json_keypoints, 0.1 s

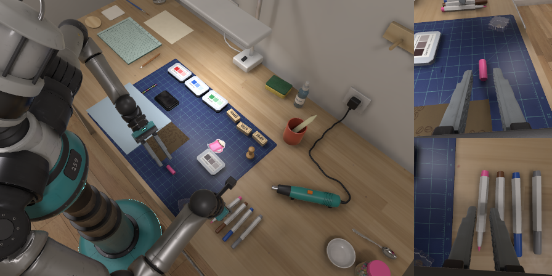R 450 18 40, 29 26 -92, 68 -74 0, 20. L 231 180 38, 59 -61 -53, -71 -70 2, 30. Camera 406 -288 975, -3 52 -86, 100 5 0
{"right": {"points": [415.0, -13.4, 150.4, 436.1, 32.4, 39.7, 462.9, 3.2, 39.9]}, "left": {"points": [160.4, 252.9, 101.4, 213.5, 162.2, 38.5, 248.8, 197.0, 37.6]}}

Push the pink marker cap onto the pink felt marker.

{"right": {"points": [414.9, -13.6, 150.6, 436.1, 32.2, 39.9, 462.9, 3.0, 40.0]}, "left": {"points": [161.5, 251.9, 100.5, 214.5, 161.2, 37.4, 249.9, 196.0, 36.7]}}
